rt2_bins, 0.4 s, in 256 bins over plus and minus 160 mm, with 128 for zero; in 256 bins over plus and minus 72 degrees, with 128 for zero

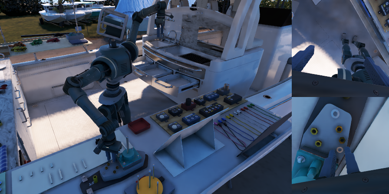R 296 -648 72, 0 0 -100, -100 1 0, 20. L 312 276 536, 0 0 -100, 0 -100 0, 110. Base. Camera 689 -1257 865, -27 82 -51, 95 31 0

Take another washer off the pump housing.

0 122 130 142 128 128 156 208 128 128 128 128 128 128 0 128 128 128
